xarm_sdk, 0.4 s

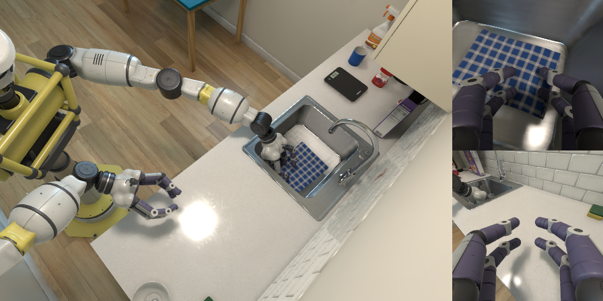R 736 -110 1028, 89 15 -42, 17 -99 0, 37, tips 29 -31 234, 29 31 234, -29 31 234, -29 -31 234. L 1197 309 783, 59 -16 -79, -26 -96 0, 56, tips 29 41 235, 29 -41 234, -29 -41 235, -29 41 234. Camera 961 -420 2160, -6 47 -88, 96 28 8
right.set_servo_cartesian([735.7, -110.5, 1027.9, 179.7, -64.9, 10.0])
right.set_gripper_position(155)
right.move_thumb(29.5, -31.2, 234.5)
right.move_index(29.5, 31.0, 234.2)
right.move_middle(-29.5, 31.3, 234.4)
right.move_ring(-29.5, -31.3, 234.3)
left.set_servo_cartesian([1196.7, 308.6, 783.5, -179.9, -37.7, -15.4])
left.set_gripper_position(236)
left.move_thumb(29.5, 40.6, 234.8)
left.move_index(29.5, -41.0, 234.5)
left.move_middle(-29.5, -41.2, 234.9)
left.move_ring(-29.5, 40.8, 234.2)

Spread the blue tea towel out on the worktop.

right.set_servo_cartesian([735.9, -110.3, 1027.8, 179.7, -64.9, 10.0])
right.move_thumb(29.5, -31.2, 234.4)
right.move_index(29.5, 31.1, 234.2)
right.move_middle(-29.5, 31.0, 234.3)
right.move_ring(-29.5, -30.9, 234.2)
left.set_servo_cartesian([1196.7, 309.2, 780.0, -179.6, -37.6, -15.6])
left.set_gripper_position(26)
left.move_thumb(29.5, 16.1, 226.7)
left.move_index(29.5, -6.7, 222.5)
left.move_middle(-29.5, -5.6, 222.7)
left.move_ring(-29.5, 7.2, 222.7)
